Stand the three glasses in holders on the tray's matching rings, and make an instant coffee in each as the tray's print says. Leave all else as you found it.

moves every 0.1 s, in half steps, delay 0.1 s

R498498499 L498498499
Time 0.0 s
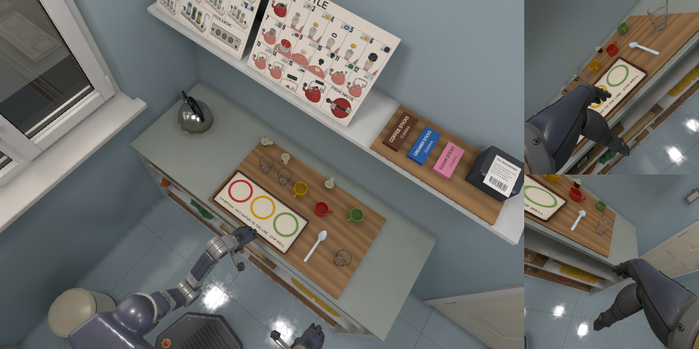C565 R564842240500600500578500563096t515488623i521606624m504606625r487607622l472604602e552832157 L508851329500600500423500437096t515512623i521394624m504394625r487393622l472396602e450859281

L500496500501500498500
L505486504503500495500
L515470510505500489500e502492519
L526448515511502483500e501486534
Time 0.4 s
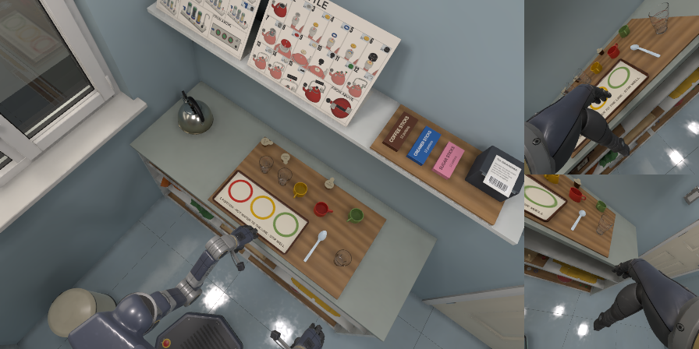C565 R564842240500600500578500563096t515488623i521606624m504606625r487607622l472604602e552832157 L509849329503600501423503437096t515512623i521394624m504394625r487393622l472396602e451858281

L533430518515502478500e501480543
L539412521518502473500e501474552
L540398519519504469500e494468562
L538390514520508468500e486462571
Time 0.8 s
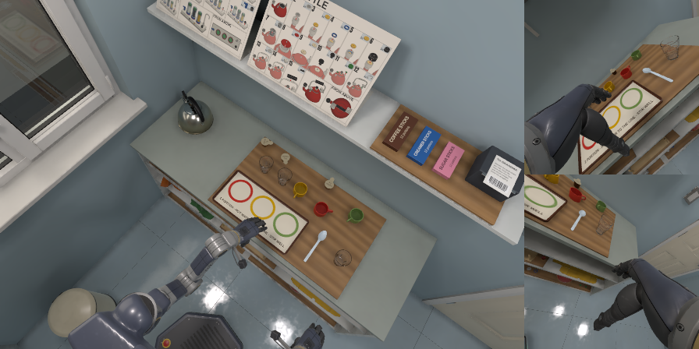C565 R564842240500600500578500563096t515488623i521606624m504606625r487607622l472604602e552832157 L518832334520597513424524440096t515512623i521394624m504394625r487393622l472396602e451854291

L534388508520510468500e474456576
L530394499521510470500e464450578
L522408491519512476500e451442578
L516430486516514481500e437436574
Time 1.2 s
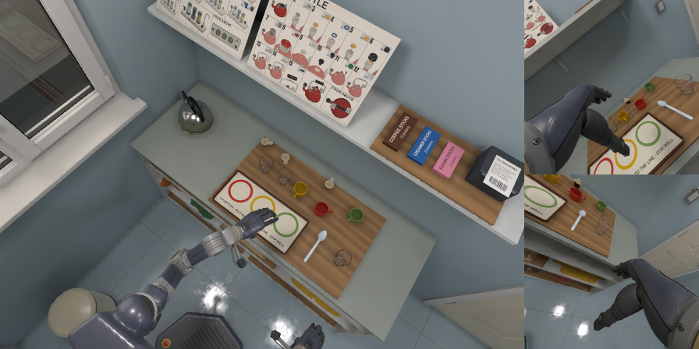C565 R564842240500600500578500563096t515488623i521606624m504606625r487607622l472604602e552832157 L527808336543587525428550451096t515512623i521394624m504394625r487393622l472396602e446844308

L510454485511514487500e428434565
L501478485504512495500e424430556
L492500489500510500500e418428545
L484520497496508505500e415430532
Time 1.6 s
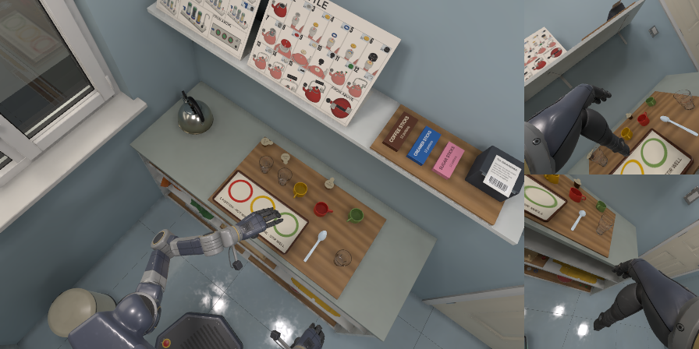C565 R564842240500600500578500563096t515488623i521606624m504606625r487607622l472604602e552832157 L529800333551582526428557462096t515512623i521394624m504394625r487393622l472396602e431828323

L479536503489504508500e418434522
L472544507487500509500e425438513
L468544511487496509500e433444505
L468540511488496510500e446450501
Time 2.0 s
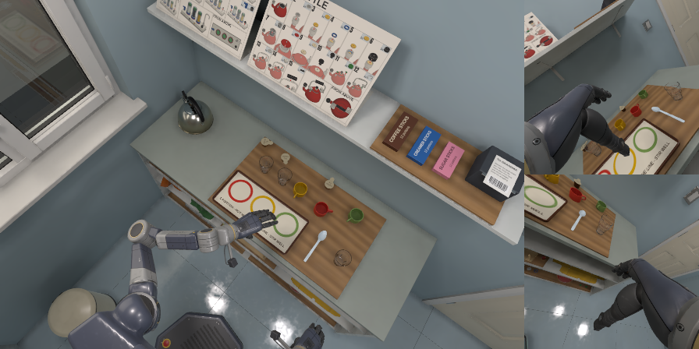C565 R564842240500600500578500563096t515488623i521606624m504606625r487607622l472604602e552832157 L524808334546587519424550459096t515512623i521394624m504394625r487393622l472396602e413813328

L471534508489496508500e459460498
L479526507491496505500e470470497
L487514505494496504500
L493504501
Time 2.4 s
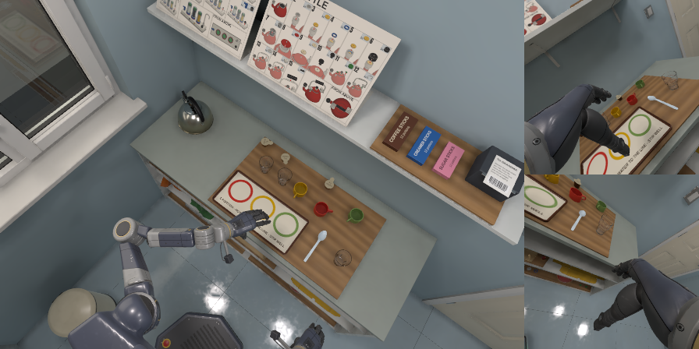C565 R564842240500600500578500563096t515488623i521606624m504606625r487607622l472604602e552832157 L518816336541590514423543453096t515512623i521394624m504394625r487393622l472396602e402804328

hold
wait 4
L497496496
hold
hold
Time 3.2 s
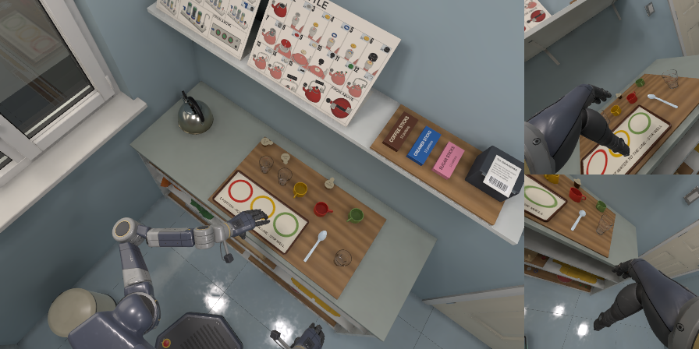C565 R564842240500600500578500563096t515488623i521606624m504606625r487607622l472604602e552832157 L518816336541590513423542452096t515512623i521394624m504394625r487393622l472396602e402804328

hold
B502500501
B507501503
B515503506
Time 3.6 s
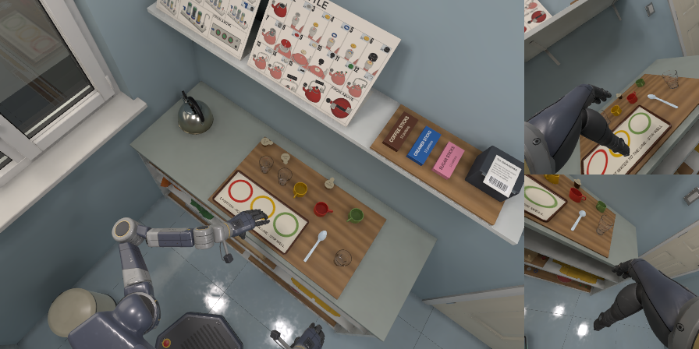C565 R564842240500600500577500563096t515488623i521606624m504606625r487607622l472604602e553832157 L518815336541590514423542452096t515512623i521394624m504394625r487393622l472396602e402804328

B524505510
B533507514
B540508516
L501502503 B545510518
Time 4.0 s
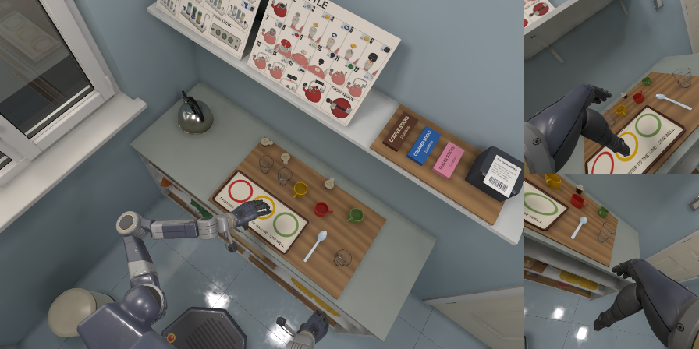C565 R571842254500600500575500566096t515488623i521606624m504606625r487607622l472604602e560832168 L521815348540590515425542449096t515512623i521394624m504394625r487393622l472396602e405804335

B549511521
B552511522
B554511523
B554512523
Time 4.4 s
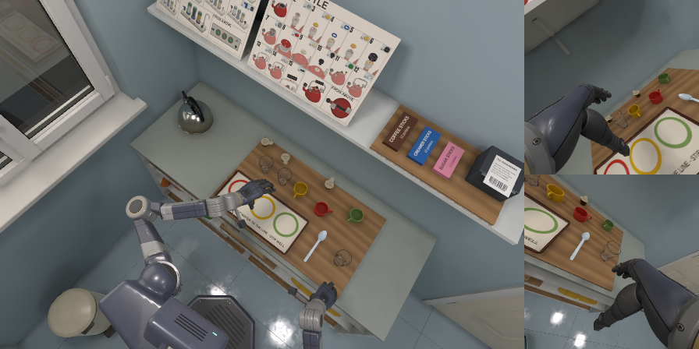C565 R582842280500600500571500571096t515488623i521606624m504606625r487607622l472604602e576832193 L526816371539590518428542445096t515512623i521394624m504394625r487393622l472396602e410804349

B554512522
B551511521
B548510520
B543509518
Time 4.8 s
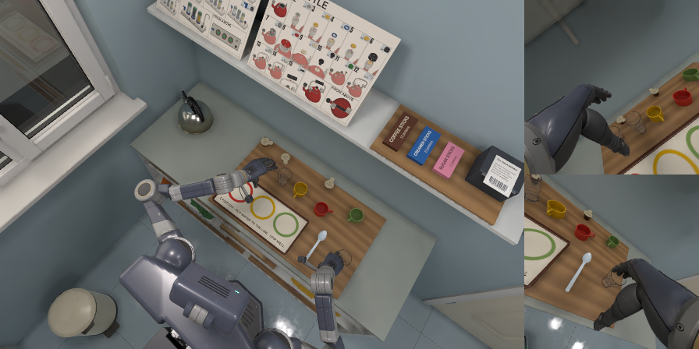C565 R591843309500600500566500575096t515488623i521606624m504606625r487607622l472604602e592832221 L529816396538591520432542440096t515512623i521394624m504394625r487393622l472396602e415804366

B537507516
B529506513
B522504509
B514503506
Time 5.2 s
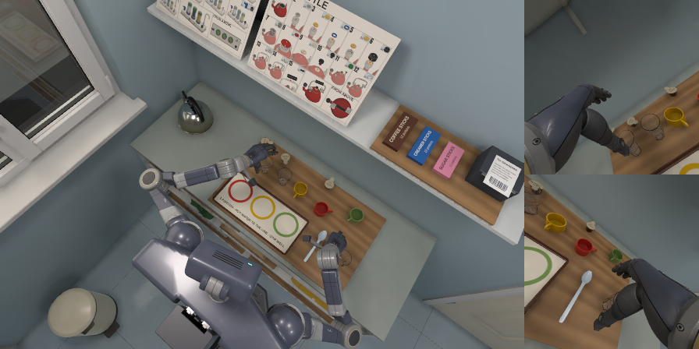C565 R596843328500600500562500578096t515488623i521606624m504606625r487607622l472604602e601832242 L530816412537591522435542437096t515512623i521394624m504394625r487393622l472396602e418804378

hold
hold
hold
hold
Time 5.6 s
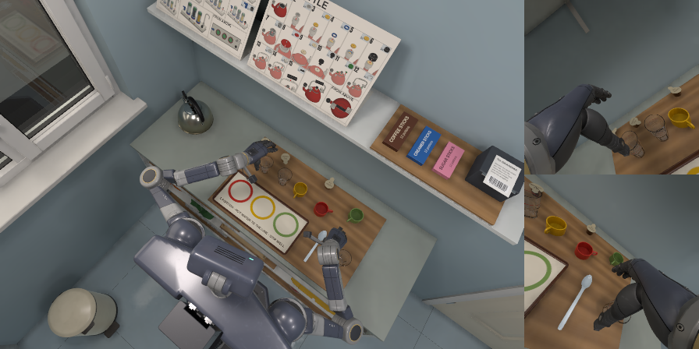C565 R596842330500600500562500579096t515488623i521606624m504606625r487607622l472604602e603832247 L529815413537590522435542436096t515512623i521394624m504394625r487393622l472396602e418804380

hold
R501502503
hold
hold
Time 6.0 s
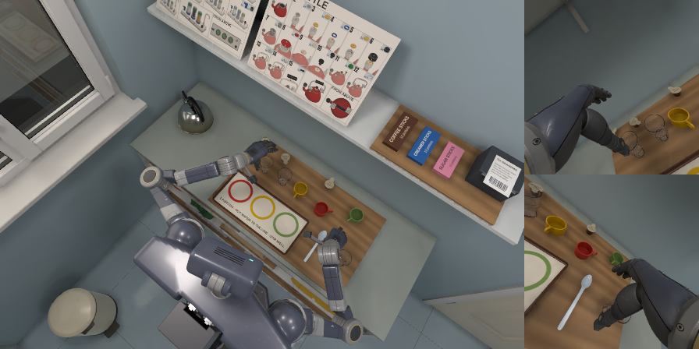C565 R596843331500600500562500579096t515488623i521606624m504606625r487607622l472604602e603832247 L530816414536590522435542436096t515512623i521394624m504394625r487393622l472396602e418804380

hold
hold
hold
Lr500502500
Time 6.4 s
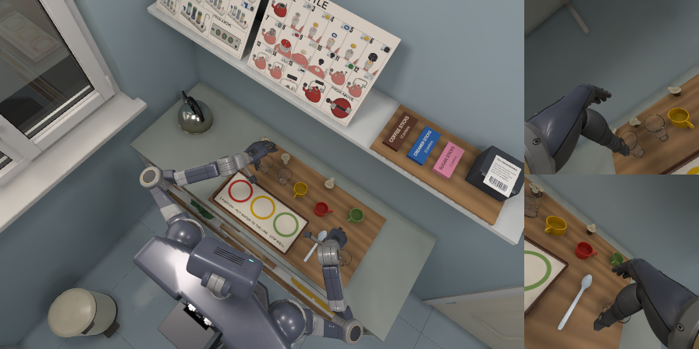C565 R596842330500600500562500579096t515488623i521606624m504606625r487607622l472604602e603832247 L530816414537590522435542436096t515512623i521394624m504394625r487393622l472396602e418804380

Li501500500m501500500r500520501l501508504
Li502500500r501552487l503537506
Lm502500500r502563458l507561486
Li502500500r502543447l507555457
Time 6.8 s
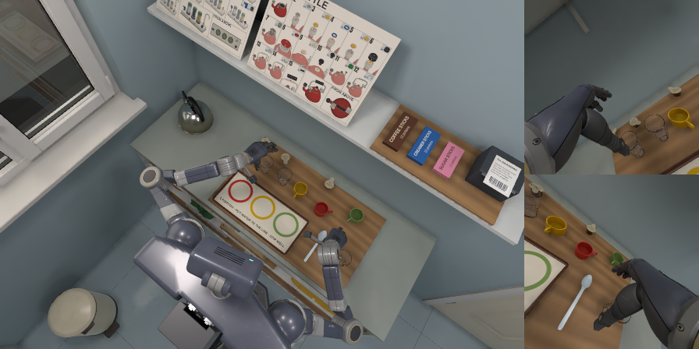C565 R596842330500600500562500579096t515488623i521606624m504606625r487607622l472604602e603832247 L530816414536590522435542436096t515512623i522395624m505394625r488431617l473419609e418804380

Lr502516459l505528453
Lr501502485l501504471
Lr500500498l500499493
Lr500500498l500500498
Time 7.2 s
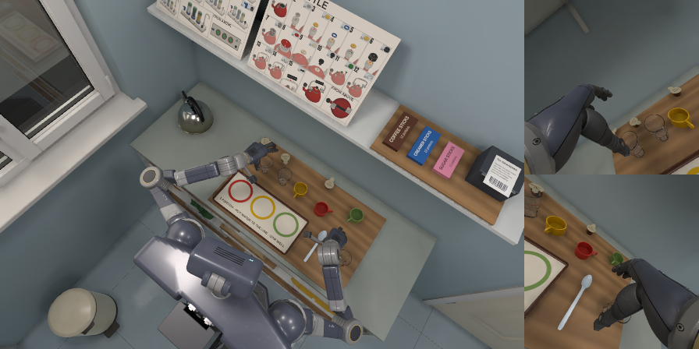C565 R596842330500600500562500579096t515488623i521606624m504606625r487607622l472604602e603832247 L530816414537590522435542436096t515512623i524395624m506394625r490460569l479461562e418804380

Rr500499500 Lr500500498l500500498
Ri501500500m501500500r500480501l501492504 Lr500500498l500500498
Ri502500500m502500500r501448487l503463506 Lr500500499
Rr502437457l507439486 Lr500499499
Ri502500500r502457447l507445457
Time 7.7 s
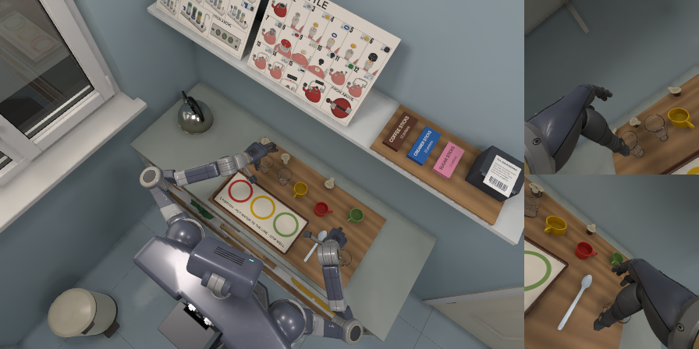C565 R596842330500600500562500579096t515488623i522605624m505606625r488569617l473581609e603832247 L530816414536590522435542436096t515512623i524395624m506394625r490460567l479461560e418804380

Rr502485460l504472453
Rr501498486l501496471
Rr500500498l500501493
Rr500500498l501500498 L504502495t500496501i500506501m500504500
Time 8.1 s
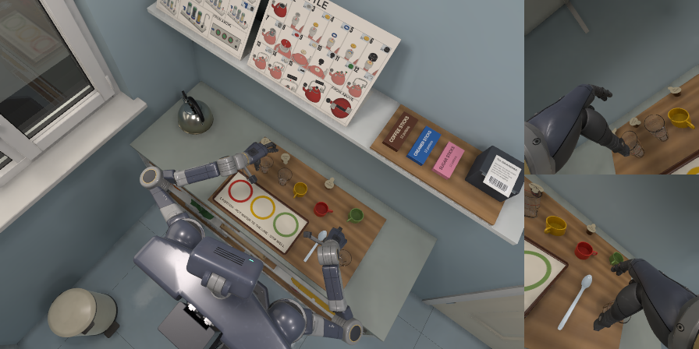C565 R596842330500600500562500579096t515488623i524605624m506606625r490540570l479539562e603832247 L530816414537590522435542436096t515512623i524395624m506394625r490460566l479461560e418804380

Rr500500498l500500498 L525516485496500500500t500495501m500505500
Rr500500498l500500498 L551534473490500502500t500496501m500505500
Rr500500498 L575548465488500503500t500495501i500502500m500501500l500500499e571516532
L589558459486500502500t500488502i500505501m500504500r500500498l500499498e587522531
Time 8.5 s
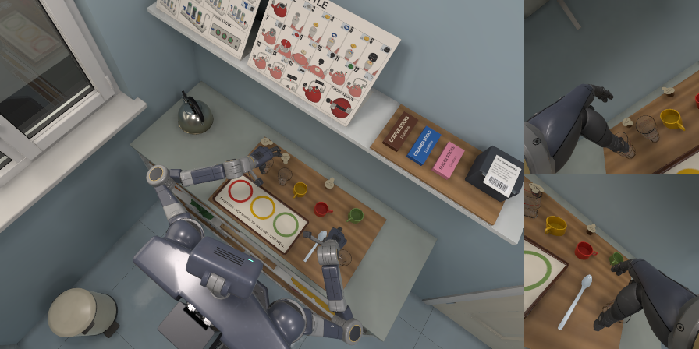C565 R596842330500600500562500579096t515488623i524605624m506606625r490540568l479539560e603832247 L538821410536592517435538434093t515508624i524401625m506399625r490460566l479461560e424806383

L593562454486500502500t500499500i500499500m500502500r500500499l500500499e594526526
L592560453486500502500i500499500e598526519
L592560453484498501500r500500501l500500501e597526511
L593562454484498501500e598526503
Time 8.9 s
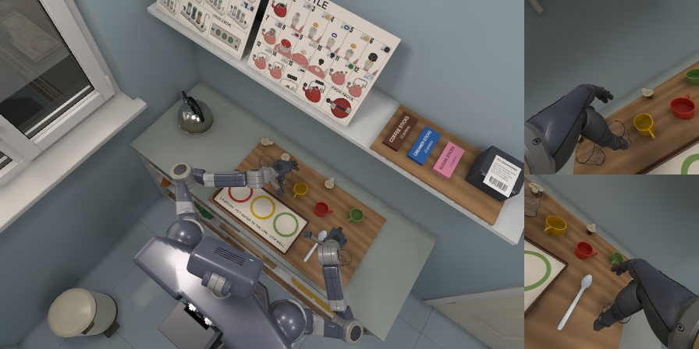C565 R596843330500600500562500579096t515488623i524605624m506606625r490540567l479539560e603832247 L559835400534594506434528430088t515505625i524401626m506401625r490460565l479461559e444811389

L593562454486500502500e596524495
L591562455486500502500e595522488
L591560455484500501500e594522481
L591560455484500501500e590520475
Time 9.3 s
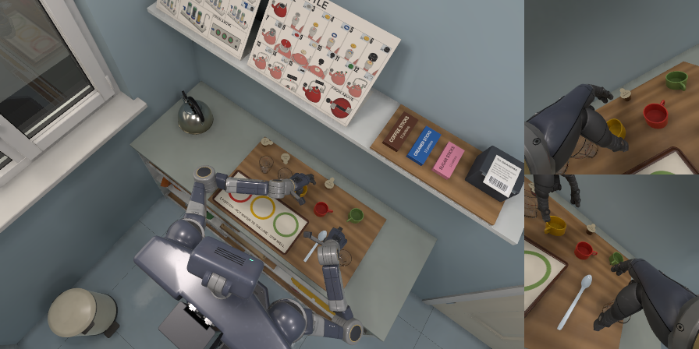C565 R596842330500600500562500579096t515488623i524605624m506606625r490540567l479539560e603832247 L580850389532595495434518427090t515506624i524401626m506401625r490460566l478461560e466816388

L582554460487500500500e583516471
L569546467489500499500e569512471
L552534476491500500500e554508475
L535522483494498499500e538504481
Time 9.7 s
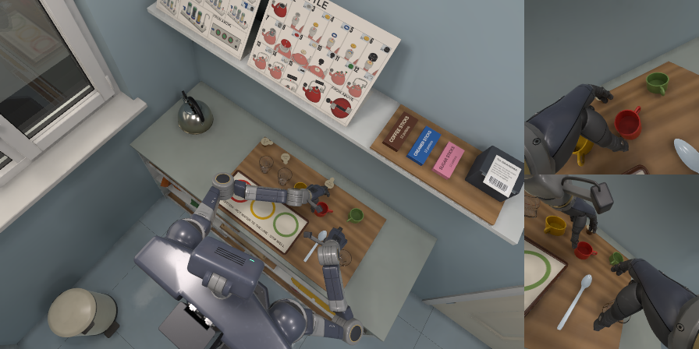C565 R597842330500600500562500579096t515488623i524605624m506606625r490540567l479539560e603832247 L597862381530594485434510426090t515506624i524401626m506401625r490460566l478461560e484819382

L517510493496498498500
L504500497
hold
hold
hold
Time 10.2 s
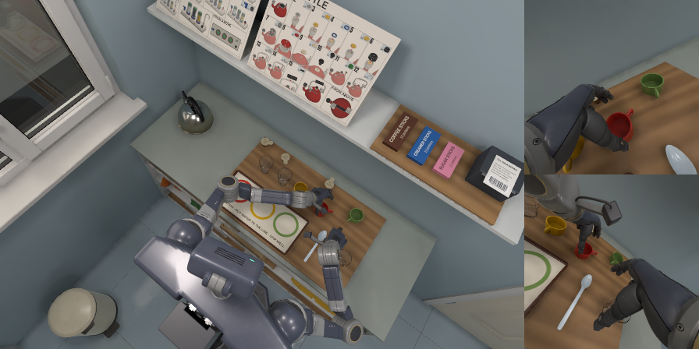C565 R596842330500600500562500579096t515488623i524605624m506606625r490540567l479539560e603832247 L601864379531594483434508425090t515506624i524401626m506401625r490460566l478461560e489820379

hold
L497498501
L496498503
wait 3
L495516496
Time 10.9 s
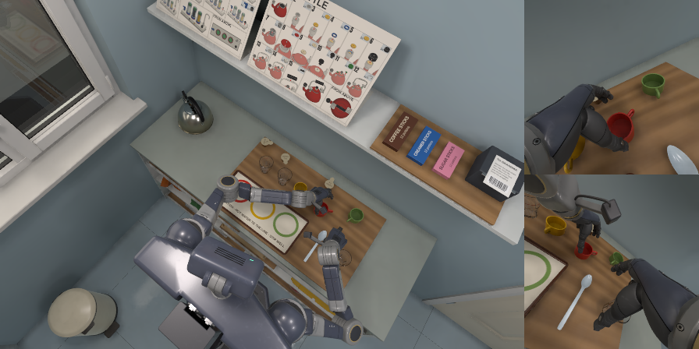C565 R596842330500600500562500579096t515488623i524605624m506606625r490540567l479539560e603832247 L601864379531594483434508425090t515506624i524401626m506401625r490460566l478461560e489820379

L494534495500502500500
L494544495
L495544496
L497538496
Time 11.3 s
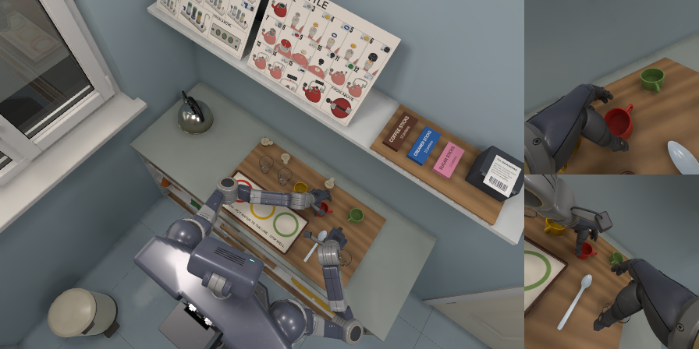C565 R596842330500600500562500579096t515488623i524605624m506606625r490540567l479539560e603832247 L600870379531594483434508425090t515506624i524401626m506401625r490460566l478461560e488823378

L496528498
L496514500
hold
L497498501
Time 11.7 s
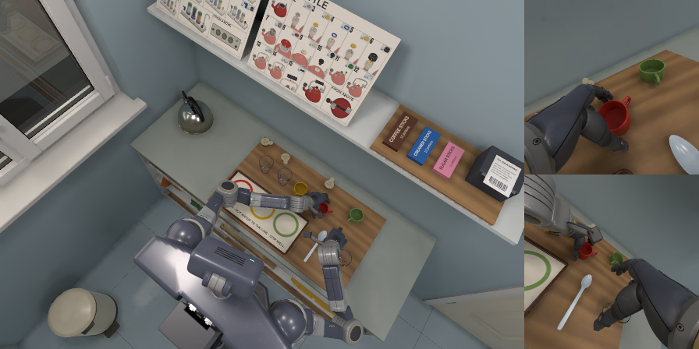C565 R597842330500600500562500579096t515488623i524605624m506606625r490540567l479539560e603832247 L600877378531594483434508426090t515506624i524401626m506401625r490460566l478461560e488827376

hold
Lt500495500i500504500m500504500
Lt500488500i500511500m500512500
Lt500488500i500511500m500512500
Lt500489500i500511500m500512500
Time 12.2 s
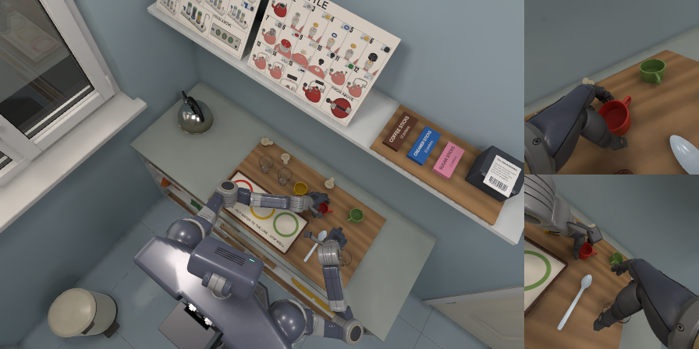C565 R597842330500600500562500579096t515488623i524605624m506606625r490540567l479539560e603832247 L600877378531594483434508425074t515498625i524409626m506408625r490460566l478461560e488827376

Lt500489500i500511500m500512500
Lt500499500i500501500m500503500
Lt500494500r500500499l501500499
Lt500487500i499501500m500502499r500500497l501500497
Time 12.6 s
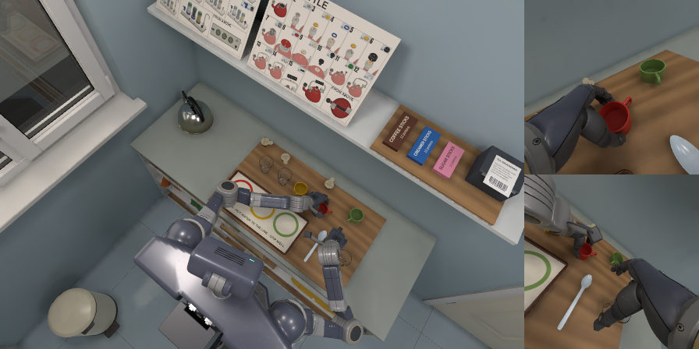C565 R597842330500600500562500579096t515488623i524605624m506606625r490540567l479539560e603832247 L600877378531594483434508425063t515494624i524415626m506416626r490460566l478461560e488827376

Lt500484499i499505500m500505499
Lt501487499i499506500r500500497
Lt501487499i500509500m500509499r500500497l501500498
Lt501487499l501500498
Lr500500497l500500498
R501500503t500504501i500494501m500496500 L496494498r500500497l500500498e502492505
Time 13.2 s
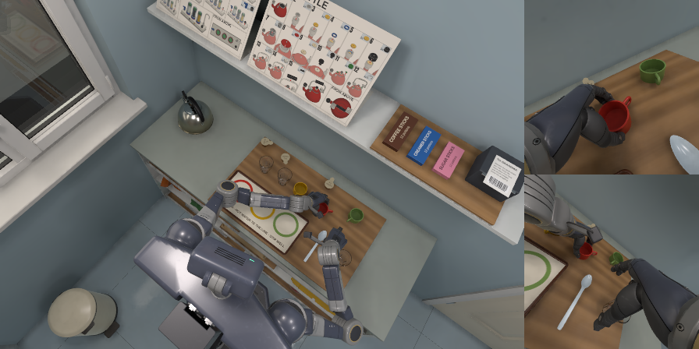C565 R597842330500600500562500579096t515488623i524605624m506606625r490540567l479539560e603832247 L600877378531594483434508425060t515490625i524415626m506415625r490460562l479461556e488827376

R517508515503496504500t500505501m500495500 L493468501e498482513
R538516532505492507500t500504501m500495500 L482440505t501485499i499507500r500499497l500499498e487478518
R557524548509488509500t500504501m500499500 L448440510e454486526
R566530556511486510500t500511502i500495501m500496500r500501498l500501498 L412454522e418498531
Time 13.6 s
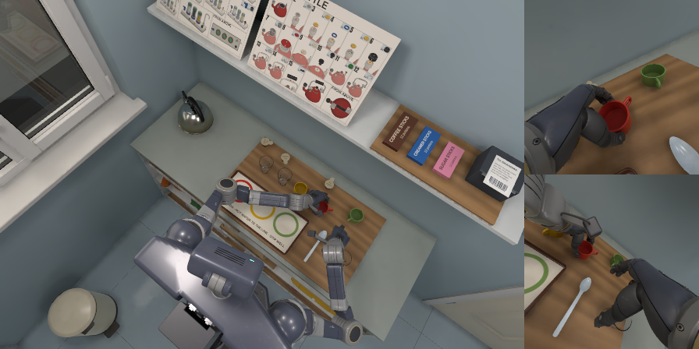C565 R601844334497600502559500581094t515492624i524599625m506602625r490540567l479539560e603833246 L598870379531594483434508425060t515491625i524415626m506415625r490460559l479460553e486824379

R570532563513486511500t500504501i500498500m500498500r500500499l500500499 L391474527r499499499l500499499e397508525
R573532564512484512500t500508501i500496501m500495500r500500498l500500498 L382492527e388512515
R576534564512484512500t500495499i500503500m501500500r500500501l500500501 L380500526e383514503
R576534564514486511500 L382500527r500499499l500499499e383510494
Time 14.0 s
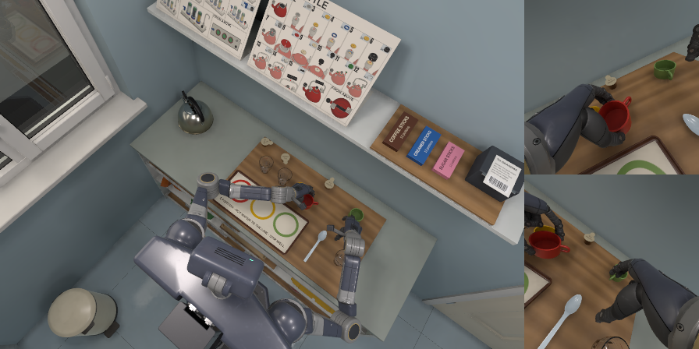C565 R617852348487599508549499587084t515499626i524596626m506599625r490540565l479539559e603834249 L577864385531594483434509425060t515491625i524415626m506415625r490459557l478459552e465825384

R576532564514486511500i500503499m500502500 L382498527e384504486
R572530562513486511500 L383498526e386498478
R562528555512488508500 L382500527e389490468
R552524545510490507500 L382500527e390484460
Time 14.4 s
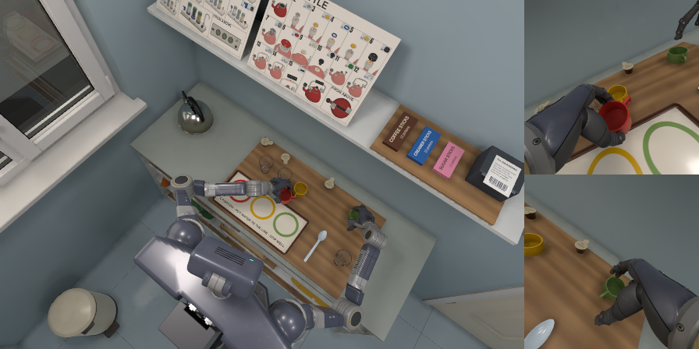C565 R634859362476596515540495592090t515495625i524599625m506599625r490540566l478539560e605830261 L551863391531594483434509425060t515491625i524415626m506415625r490458556l478458551e438826381

R540516533506492505500 L382500527e393476455
R526510524505494503500 L383498526e402470450
R512504512 L387498527e411466446
L392502525e425468444
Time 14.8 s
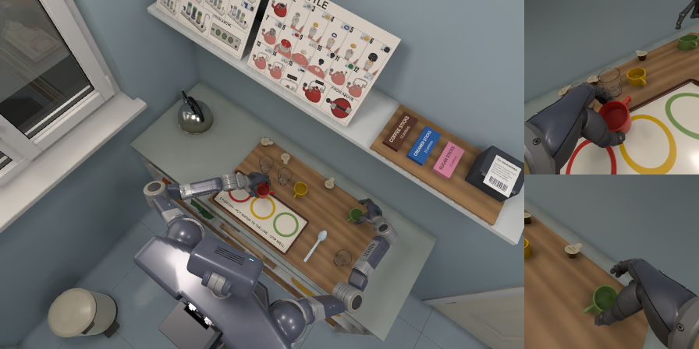C565 R643863370470594518534492594090t515494625i524599625m506599625r490540566l478539560e605824274 L525863397531594483434509425060t515491625i524415626m506415625r490458556l478458551e414822370

L408514520e443478448
R499500497 L428528516e461492457
L452540512e481506471
L475546506e496516485
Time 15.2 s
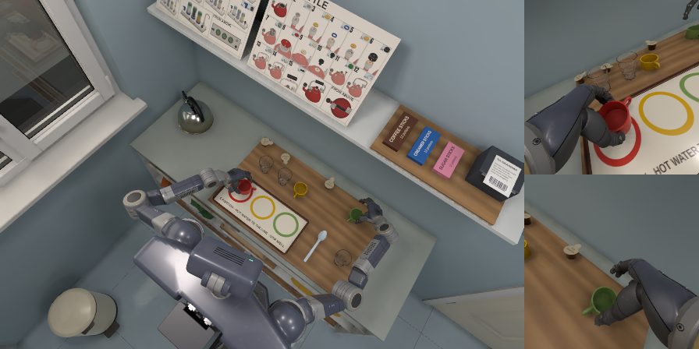C565 R643864371471594519534492594090t515494625i524599625m506599625r490540566l478539560e605824275 L505867402531594483434508425060t515491625i524415626m506415625r490458556l478458551e400817358

L491540500e503518493
L498530499e505514498
L498516499
hold
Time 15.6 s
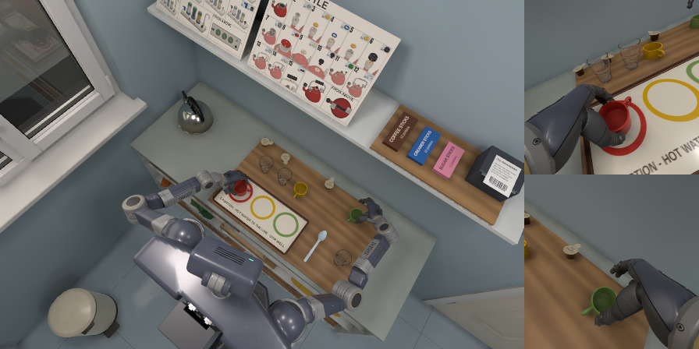C565 R643864371471594519534492594090t515494625i524599625m506599625r490540566l478539560e605824275 L501876404531594483434508425060t515491625i524415626m506415625r490458556l478458551e400820355

hold
hold
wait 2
R497496496
Lt499486499m500507499r500499500
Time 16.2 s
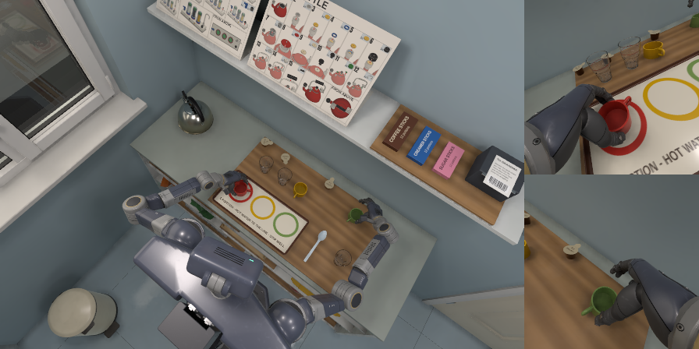C565 R643864371471594519534492594090t515494625i524599625m506599625r490540566l478539560e605824275 L501876404531594483434508425060t516491625i524415626m506415625r490458556l478458551e400821355

hold
hold
R499516497
R500534496501500503500
R502544496
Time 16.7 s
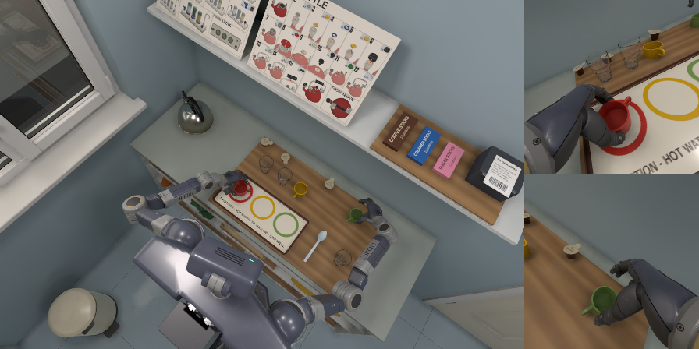C565 R643865371471594519534492594090t515494625i524599625m506599625r490540566l478539560e604824275 L501876404531594483434508425060t515491625i524415626m506415625r490457556l478458551e400821355

R501546498
R499540497
R499528497
R496514498
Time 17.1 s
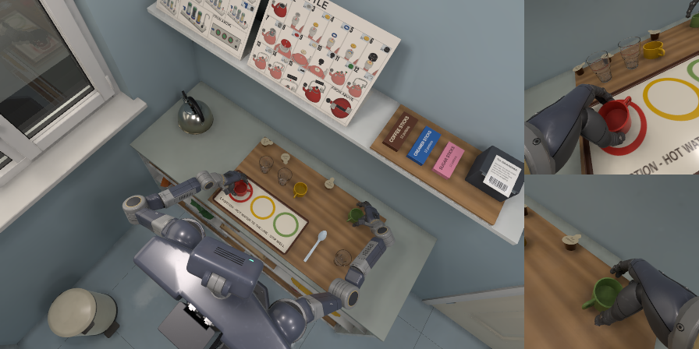C565 R644875370469593519534492594090t515494625i524599625m506599625r490540566l478539560e602827277 L501876404531594483434508425060t515491625i524415626m506415625r490457556l478458551e400821355

hold
hold
hold
Rt500508500i500491500m500492500
Rt500511500i500487500m500488500
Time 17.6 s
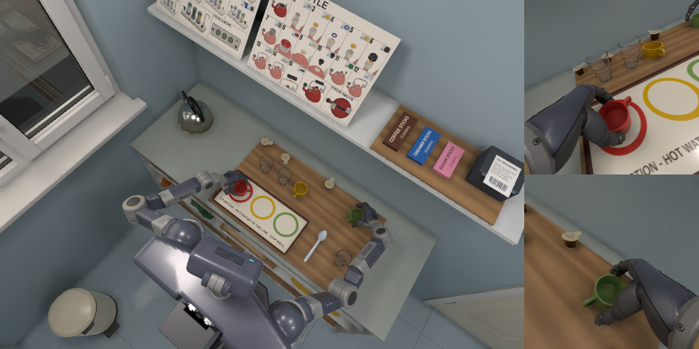C565 R643877370470593519534492594090t515494625i524599625m506599625r490540566l478539560e602828277 L501876404531594483434508425060t515491625i524415626m506415625r490457556l478458551e400821355

Rt500510500i500488500m500488500
Rt500509499i500488500m500488500
Rt500510500i500489500m500488500
Rt500510500i500495500m500495500
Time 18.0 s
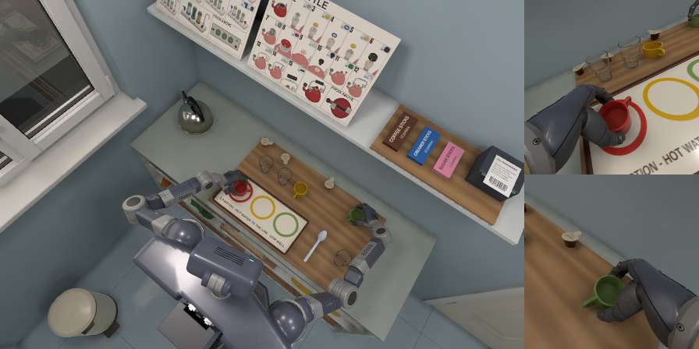C565 R643877370470593519534492594065t515506625i524585625m506586625r490540566l478539560e602828277 L501876404531594483434508425060t515491625i524415626m506415625r490457556l478458551e400821355

R499498497t500503500i499500500m500500499
Rt500510500i499498500m500498499r500500498l501500498
Rt501515500i499494500m500494499r500500497
Rt501515499i500493499l501500497
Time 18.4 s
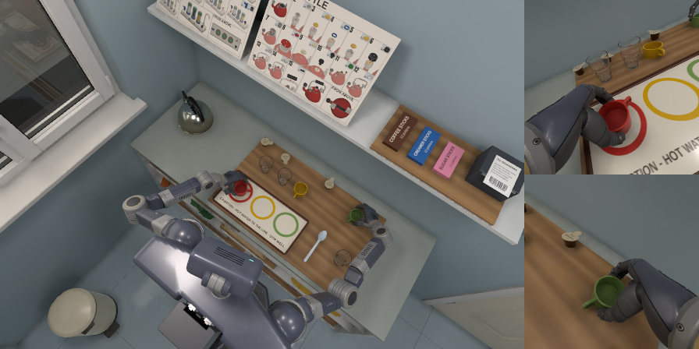C565 R643877370470593519534492594062t515507625i524584625m506584625r490540565l479539559e602828277 L501876404531594483434508425060t515491625i524415626m506415625r490457556l478458551e400821355

Ri500491499m500492499r500500497
Rr500500497l501500497
Ri499492500r500500497
Rt501515499r500500497l500500498
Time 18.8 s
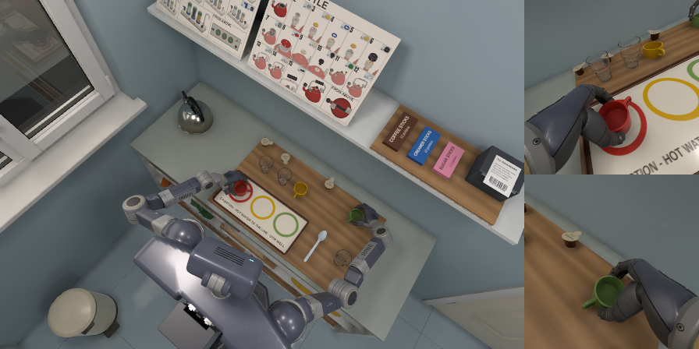C565 R643877370470593519534492594061t515508624i524583625m506583625r490540562l479539555e602828277 L501876404531594483434508425060t515491625i524415626m506415625r490457556l478458551e400821355

Rr500500497l500500498
L499498497
Rr500501497l500501498
hold
